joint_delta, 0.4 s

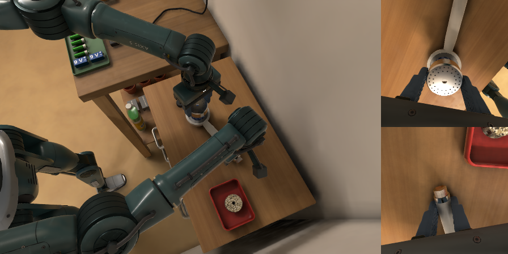R joints 63 8 -45 34 43 -87 -89, 621 -177 16, 0 2 -100, -96 -28 -1, 23. L joints 80 -11 -93 30 -94 82 147, 579 -29 75, -1 0 -100, -96 -27 1, 57. Torso joints 505. Base. Camera 472 -304 636, 11 37 -92, 92 -38 -5

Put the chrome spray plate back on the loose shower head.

R500501500501501499500477 L498503499505499497502491
